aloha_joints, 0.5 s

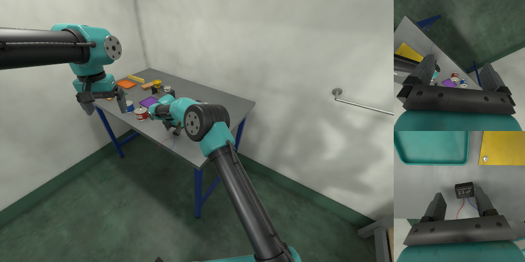R joints -26 67 62 -29 59 73, 771 56 888, 11 -8 -99, -52 -86 1, 62. L joints -20 11 99 -19 78 25, 511 239 1221, 0 0 -100, 0 100 0, 94. Camera 53 -8 1508, 74 -8 -67, -10 -99 0
[-0.352, 0.191, 1.727, -0.334, 1.361, 0.445, 1.00, -0.452, 1.176, 1.083, -0.511, 1.031, 1.275, 0.66]

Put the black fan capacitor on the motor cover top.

[-0.352, 0.191, 1.727, -0.334, 1.361, 0.445, 1.00, -0.437, 1.165, 1.117, -0.523, 1.010, 1.318, 0.57]
